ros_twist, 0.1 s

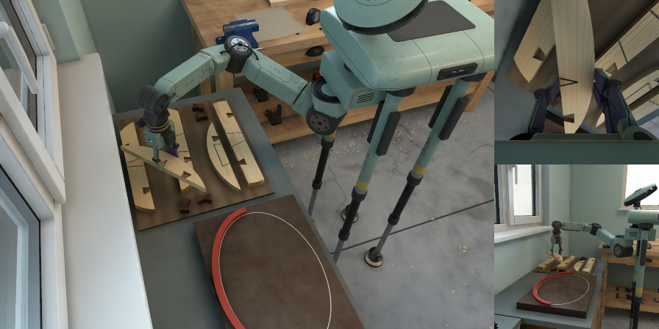R 771 -28 121, 0 0 -100, -75 -67 0, 57. Base. Camera 777 874 1097, -20 -62 -76, -96 29 1

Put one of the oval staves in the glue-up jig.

twist: {linear: {x: -0.051, y: 0.213, z: -0.002}, angular: {x: 0.02, y: -0.01, z: 1.13}}
gripper: {position: 0.047}
cmd_vel: {linear: {x: 0.000, y: 0.000}, angular: {z: 0.00}}
